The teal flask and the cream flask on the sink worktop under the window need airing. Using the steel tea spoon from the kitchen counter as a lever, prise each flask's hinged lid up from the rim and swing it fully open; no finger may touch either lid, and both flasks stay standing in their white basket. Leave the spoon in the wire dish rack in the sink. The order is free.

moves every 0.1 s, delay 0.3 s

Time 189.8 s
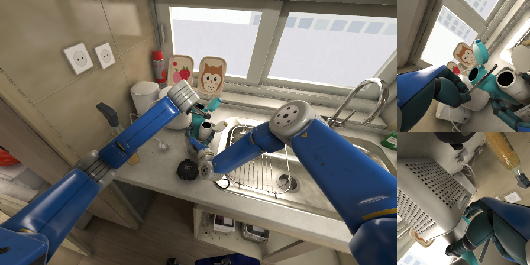C545 R505628384534493594406500534082t516496624i521592626m504593626e563563319 L489601385481594527478523405000t514461624i519448625m504448626e433594305 E500545

hold
hold
Rt498501500
hold
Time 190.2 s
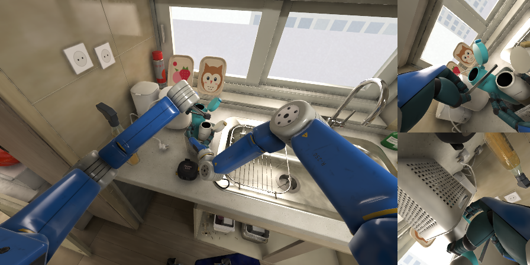C545 R505628384534493594406500534077t516500624i521592626m504593626e564563319 L489601385481594527478523405000t514461624i519448625m504448626e433594305 E500545

hold
hold
Lt501481492i501513494m501507496
R501500499t498500501
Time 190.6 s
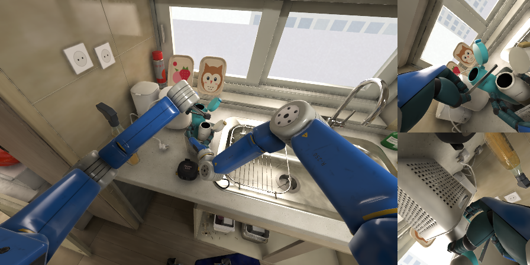C545 R505628384534493594406500534076t515501624i521592626m504593626e564563319 L489601385481594527478523405000t514461624i519448625m504448626e433594305 E500545

R500501499
R500501499t498500500
R499501499499500500500
hold
